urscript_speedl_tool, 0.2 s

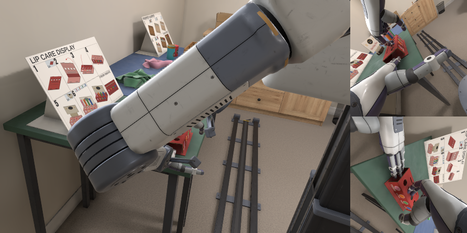R 104 488 838, 27 81 53, -96 20 19, 59, tips 15 9 125, 24 83 125, 6 84 125, -10 40 66, -21 39 59. L 30 586 691, 5 99 11, -14 12 -98, 96, tips 123 -21 42, 24 -150 89, 1 -162 89, -20 -152 87, -41 -122 86. Base. Camera 1350, 5 46 89, 99 -10 0

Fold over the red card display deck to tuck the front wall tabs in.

speedl(in_tool([-0.002, 0.002, 0.001, 0.00, 0.00, 0.00]), a=5) # right
rq_move(96) # right
set_thumb([0.000, 0.000, 0.000]) # right
set_index([0.000, 0.000, 0.000]) # right
set_middle([-0.001, 0.005, 0.003]) # right
set_ring([0.000, 0.000, 0.000]) # right
set_little([0.000, 0.000, 0.000]) # right
speedl(in_tool([0.000, 0.000, 0.000, 0.00, 0.00, 0.00]), a=5) # left
rq_move(0) # left
set_thumb([0.000, 0.000, 0.000]) # left
set_index([0.009, 0.002, 0.003]) # left
set_middle([0.014, 0.001, 0.001]) # left
set_ring([0.000, -0.001, 0.001]) # left
set_little([0.000, 0.000, 0.000]) # left
set_base([0.000, 0.000, 0.00])
